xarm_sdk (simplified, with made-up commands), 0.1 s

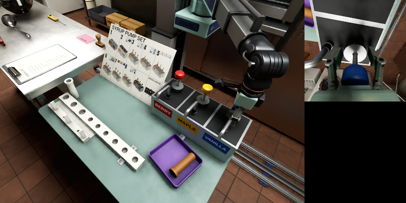R 501 -563 153, 0 0 -100, -20 98 0, 61. Base. Camera 497 -1040 634, -42 52 -75, 76 65 2
arm.set_servo_cartesian([501.1, -562.8, 152.9, -179.9, -0.1, -168.4])
arm.set_gripper_position(542)
base.move(0.0, 0.0, 0.0)

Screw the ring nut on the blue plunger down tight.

arm.set_servo_cartesian([501.0, -562.9, 152.9, -179.9, -0.1, -129.9])
